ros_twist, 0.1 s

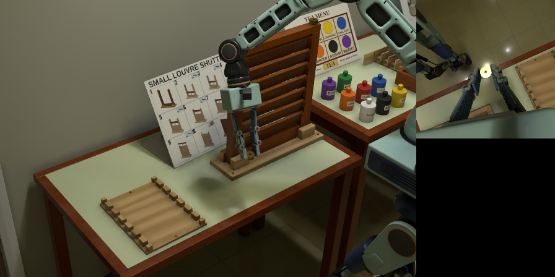R 340 365 225, -41 10 -91, 18 98 2, 27. Base. Camera -685 1302 1169, 66 -51 -55, -61 -80 1

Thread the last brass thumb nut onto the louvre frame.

twist: {linear: {x: 0.004, y: -0.012, z: 0.140}, angular: {x: 0.01, y: -0.07, z: 1.07}}
gripper: {position: 0.021}
cmd_vel: {linear: {x: 0.000, y: 0.000}, angular: {z: 0.00}}
